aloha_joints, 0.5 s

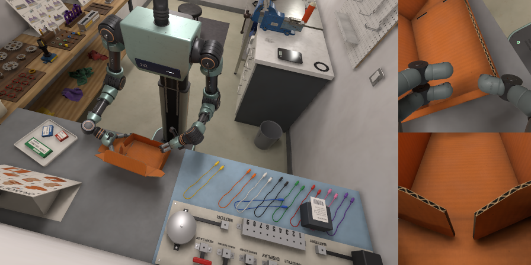R joints -2 11 83 73 -86 -8, 401 -105 869, 2 88 -47, 100 -2 0, 126, tips 0 -91 135, 12 90 136, -12 90 137. L joints -11 8 119 49 -97 -19, 361 109 944, 5 -66 -75, -84 38 -39, 23, tips 0 22 129, 12 -19 130, -12 -19 130. Torso joints 824. Base. Camera 863 344 1914, -56 -7 -83, -27 96 10
[-0.195, 0.133, 2.070, 0.859, -1.700, -0.327, 0.19, 0.000, 0.022, 0.129, 0.012, -0.019, 0.130, -0.012, -0.019, 0.130, -0.038, 0.190, 1.451, 1.280, -1.497, -0.137, 1.00, 0.000, -0.091, 0.135, 0.012, 0.090, 0.136, -0.012, 0.090, 0.137, 0.824, 0.000, 0.000, 0.000]

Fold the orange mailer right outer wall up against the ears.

[-0.279, 0.032, 1.969, 0.873, -1.626, 0.061, 0.13, 0.000, 0.017, 0.129, 0.012, -0.016, 0.131, -0.012, -0.015, 0.130, -0.036, 0.190, 1.448, 1.281, -1.497, -0.138, 1.00, 0.000, -0.091, 0.135, 0.012, 0.090, 0.136, -0.012, 0.090, 0.137, 0.824, 0.000, 0.000, 0.000]
